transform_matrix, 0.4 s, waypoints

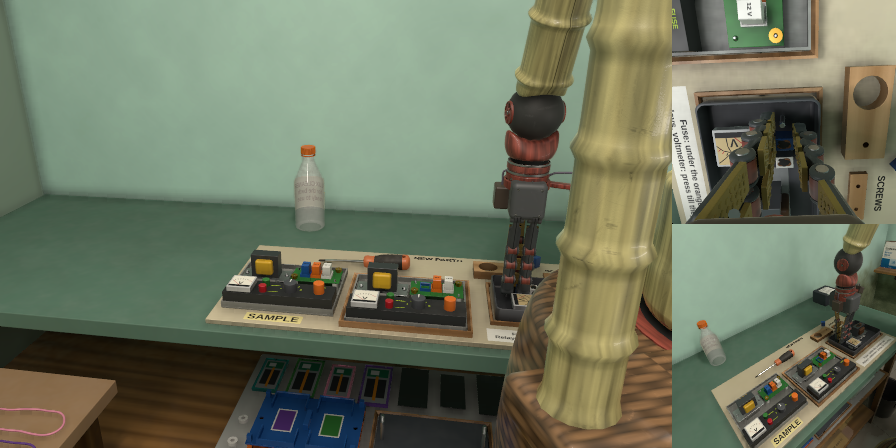R 509 -75 926, 0 0 -100, 93 -38 -1, 17. Base. Camera -277 392 1375, 91 -19 -37, -21 -98 -1
matrix: 0.376 0.926 -0.004 0.509 0.926 -0.376 0.005 -0.075 0.003 -0.005 -1.000 0.926; gripper: 0.017
base: 0.000 0.000 0.000

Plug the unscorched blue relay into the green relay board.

matrix: 0.376 0.926 -0.006 0.508 0.926 -0.376 0.006 -0.075 0.003 -0.007 -1.000 0.924; gripper: 0.031
